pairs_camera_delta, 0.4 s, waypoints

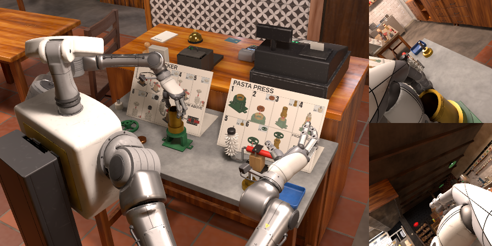R 288 34 1211, 9 -58 81, 87 -35 -35, 104, tips 9 -10 133, 25 112 135, 7 113 135, -11 113 131. L -43 -48 1863, 7 82 57, -72 -36 60, 46, tips 14 -20 134, 26 -82 135, 6 -81 135, -11 -46 60. Base. Camera 1174, -6 -82 -56

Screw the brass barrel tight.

R: position x=+0 y=+0 z=+0 rotation rx=+0.0 ry=+0.0 rz=-0.1 index index_x=+0 index_y=+0 index_z=+0 ring ring_x=+0 ring_y=+0 ring_z=+0 | L: position x=+0 y=+1 z=-1 rotation rx=+2.8 ry=+42.7 rz=+29.5 grip=-15 thumb thumb_x=+1 thumb_y=-26 thumb_z=-6 index index_x=-2 index_y=+14 index_z=-3 middle middle_x=+0 middle_y=+14 middle_z=-4 ring ring_x=+0 ring_y=+1 ring_z=+1 | base forward=+0 left=+0 turn_left=+0.0
